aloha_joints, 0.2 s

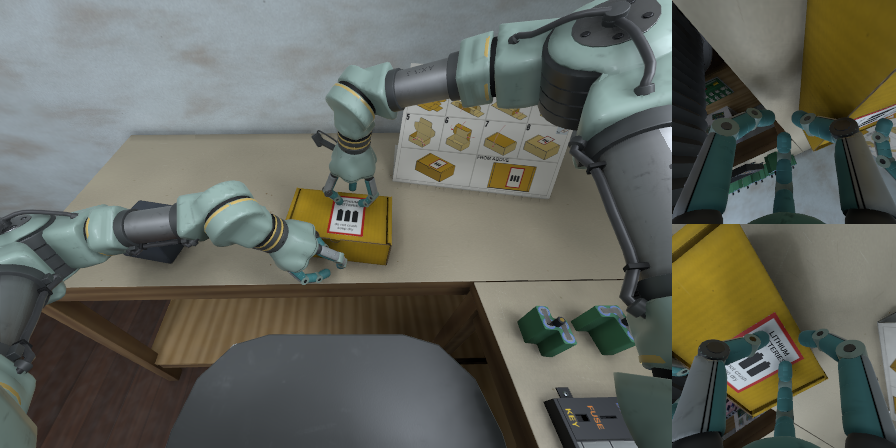R joints 110 10 -121 83 -95 76 -66, 568 -34 92, 15 -1 -99, 37 -93 7, 39, tips 0 -28 147, 24 14 146, -23 15 146. L joints 69 39 -79 128 -134 73 79, 415 12 49, 18 -58 -79, 97 21 6, 23, tips 0 19 146, 18 -10 146, -17 -10 147. Torso joints 284. Base. Head 0 48. Camera 103 1 517, 67 0 -75, 0 -100 0
[1.203, 0.678, -1.375, 2.239, -2.344, 1.269, 1.387, 0.16, 0.000, 0.019, 0.146, 0.018, -0.010, 0.146, -0.017, -0.010, 0.147, 1.928, 0.167, -2.104, 1.454, -1.663, 1.329, -1.160, 0.28, 0.000, -0.028, 0.147, 0.024, 0.014, 0.146, -0.023, 0.015, 0.146, 0.284, 0.000, 0.000, 0.000, 0.001, 0.839]

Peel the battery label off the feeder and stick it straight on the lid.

[1.203, 0.677, -1.374, 2.231, -2.332, 1.265, 1.378, 0.17, 0.000, 0.021, 0.147, 0.017, -0.011, 0.146, -0.018, -0.010, 0.147, 1.927, 0.174, -2.107, 1.494, -1.674, 1.317, -1.122, 0.32, 0.000, -0.031, 0.148, 0.025, 0.014, 0.146, -0.031, 0.015, 0.148, 0.284, 0.000, 0.000, 0.000, -0.001, 0.838]
